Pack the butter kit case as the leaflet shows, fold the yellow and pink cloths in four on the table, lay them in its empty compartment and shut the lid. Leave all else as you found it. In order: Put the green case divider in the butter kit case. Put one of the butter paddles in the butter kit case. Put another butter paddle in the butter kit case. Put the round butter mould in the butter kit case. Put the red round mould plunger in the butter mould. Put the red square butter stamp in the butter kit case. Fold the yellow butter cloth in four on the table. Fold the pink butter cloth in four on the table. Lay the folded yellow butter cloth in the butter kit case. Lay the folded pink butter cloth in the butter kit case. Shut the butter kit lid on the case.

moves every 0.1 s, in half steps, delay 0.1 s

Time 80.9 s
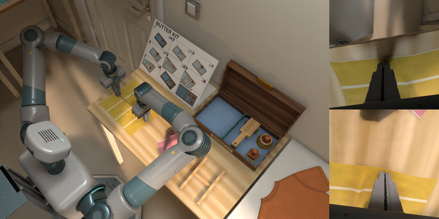C559 R469810422496600504429500430002e521726352 L430810463504600497571500570002e346723480

hold
hold
hold
R500504497500500500490
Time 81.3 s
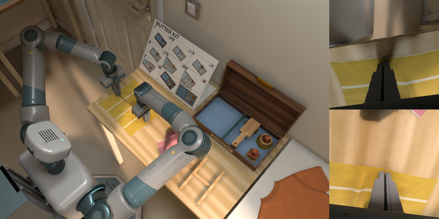C559 R469810422497600504429500430002e521726352 L429810463504600497571500570002e346723480

R500502497 L499500499
R500486497 L499484499e500490494
R500464497 L499462499e496482490
R500432497e489466486 L500430497e493470484
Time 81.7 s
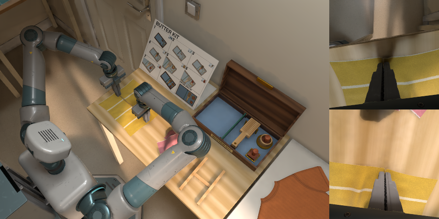C559 R469810422497600504429500430002e521725352 L429809463503600497571500570002e345721479

R497406494e484454482 L499406493e489464480
R490394487e481446479 L490394487e483460477
R480392478e481448476 L480394478e476460476
R467400465e480446475 L466400463500498500500e466464475
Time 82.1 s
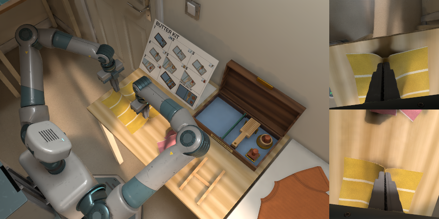C559 R469795422496600504429500430002e518717348 L429795462504600497571500570002e342715475

R454408452500498500500e480448472 L454410452e459468473
R447420445e480450472 L446420444e455472475
R446430444e480454475 L442430442e455476475
R453444451 L452442449
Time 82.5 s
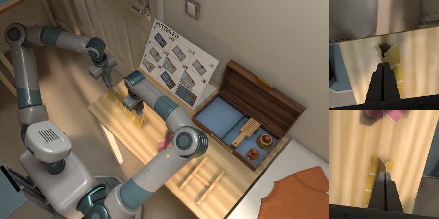C559 R461780414497600505429501429002e514707343 L421780454504600497571499571002e334710470

R464458462 L463458461
R480476478 L480476478
L490488487
hold
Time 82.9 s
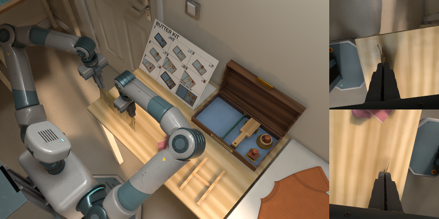C559 R456773409497600504429501429002e513704340 L415773449504600497571499571002e330708468

R500498497
hold
hold
R507518504 L509518506
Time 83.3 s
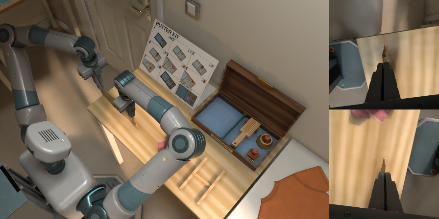C559 R456773408496600504429500429002e513704341 L415773448504600497571500571002e330708468

R517540514 L517540514
R531560528 L531560528e533520521
R543566539 L543566539e540522522
R551562548 L550564549e548522522
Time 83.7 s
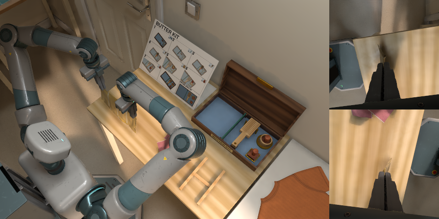C559 R459780412496600504429500429002e515709344 L418780452504600496571500571002e334711471

R554560551 L553560552e553524524
R554562551 L556560552e553524524
R554566551 L553564552
R553568549 L553566549
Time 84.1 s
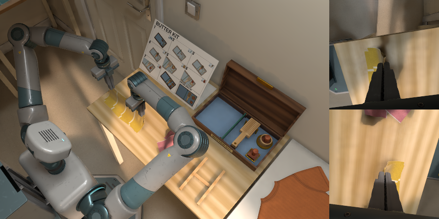C559 R468790421496600504429500429002e518717348 L427790460503600496571500571002e342715475

R553568549 L550568549
R553564549 L554564551
R554560551e506548531 L554560551e560530517
R550550546e503540528 L550550546e555524512
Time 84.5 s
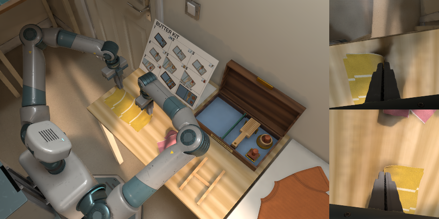C559 R476802429496600503429500429002e520726353 L436802469503600496571501571002e351720479

R541538538 L540538539
R526522522 L524522524
hold
R504500501
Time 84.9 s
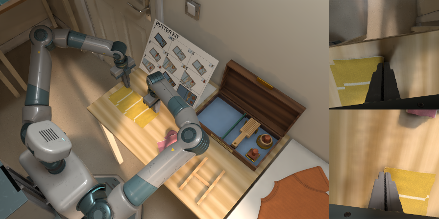C559 R483808436496600504429500429002e520730356 L442808476503600496571500571002e357723480

L500498497
R501498499
L501498499
hold
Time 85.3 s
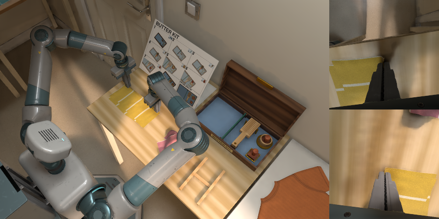C559 R483808436496600504429500429002e520730356 L442808476504600497571500571002e357723480

R500498497500498500534 L500498497500500500534
L500498497
hold
hold
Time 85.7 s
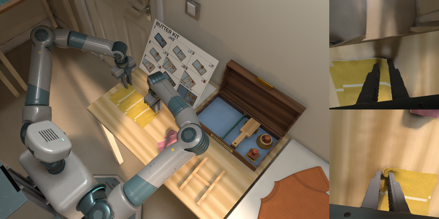C559 R483808436496600504430500429036e520730356 L443808476504600496571500571036e357723480

R503498500 L503496500
R516496513 L516496513
R527488527 L528488525
R528456528500502500500 L533454529
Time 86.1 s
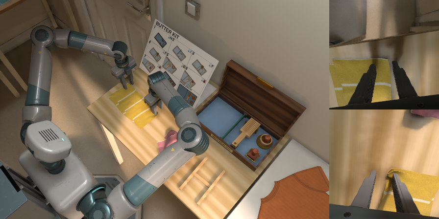C559 R484808437496600504430500429036e520730357 L444808477504600496571500571036e359723480

R516420518500508500500 L528420522500506500500
R472404486503528500500 L524402507499528499500e521474484
R426410455504552501500e477422472 L523412489497552497500e525480486
R396442443506572503500e473420468 L530440479494572497500
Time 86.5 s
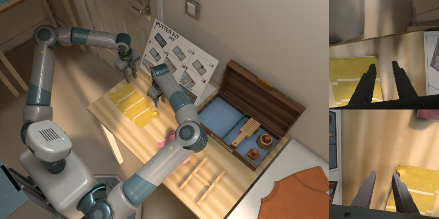C559 R485796439496600505424500435036e517723355 L449797481504600495576500565036e362720478

R388470449507582504500e464422479 L538470473494582497500
R391494465507586504500 L548492469491586497500
R399504482510588504500 L551504463490588499500
R407508495511588503500 L548508454487588499500
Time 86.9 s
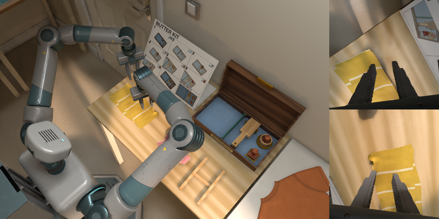C559 R467791432498599510403501476036e510710353 L455791477502599490597501524036e370722478

R415508503513588501500 L542510446486588500500
R424508512514588500500 L532510439486588500500e572528492
R434508519514588497500e394438536 L525510435486586503500
R444508523514584494500 L515508433487582504500
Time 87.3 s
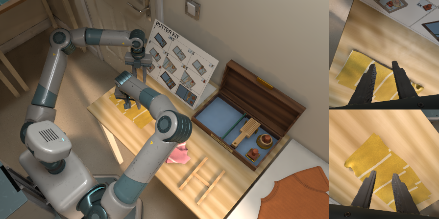C559 R453793433505598517404501527036e495699357 L462793468495598483596501473036e382727477

R455508523513576493500 L509506436489576506500
R468506519511562494500 L504506448492562506500
R479504513508544497500 L501504462494546506500
R489500506504526499500 L500502477497526503500
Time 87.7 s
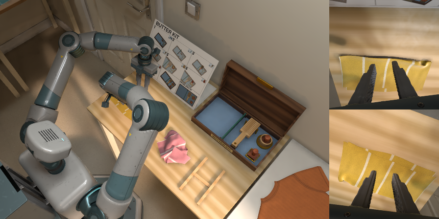C559 R445795437517597519423501564036e478692362 L464795459484597481577500436036e390729476

hold
L500498494
hold
hold
